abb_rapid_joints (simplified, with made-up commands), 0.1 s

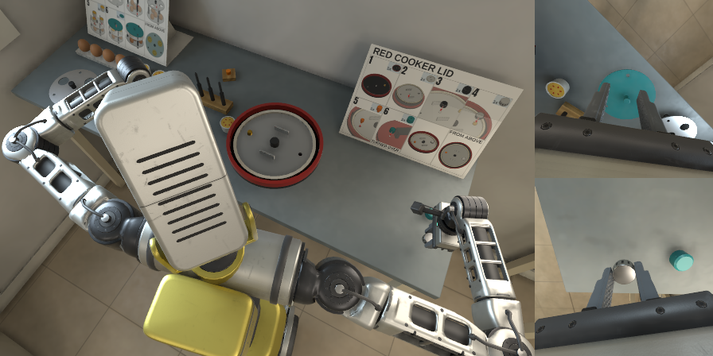R joints 109 103 -117 112 -97 84 -81, 292 -483 58, 0 0 -100, 100 4 0, 31. L joints 95 71 -84 111 -85 99 -123, 395 329 175, 0 0 -100, -29 96 0, 41. Torso joints 430. Base. Camera -82 -144 957, 44 14 -89, 26 -96 -3
T_ROB_R: MoveAbsJ [108.8,102.9,-116.7,112.3,-97.1,83.9,-81.3], v10, fine, tool0;
T_ROB_R: g_MoveTo 31.4;
T_ROB_L: MoveAbsJ [94.8,71.1,-83.9,110.6,-84.7,99.2,-123.0], v10, fine, tool0;
T_ROB_L: g_MoveTo 41.3;
Set_torso [429.6];
Set_base [0.0,0.0,0.0];

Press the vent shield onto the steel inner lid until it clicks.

T_ROB_R: MoveAbsJ [115.8,103.0,-110.5,113.8,-93.3,96.8,-80.5], v400, fine, tool0;
T_ROB_R: g_MoveTo 0.3;
T_ROB_L: MoveAbsJ [94.7,71.1,-84.0,110.7,-84.8,99.1,-122.9], v10, fine, tool0;
Set_torso [430.6];
Set_base [-0.2,0.0,0.0];
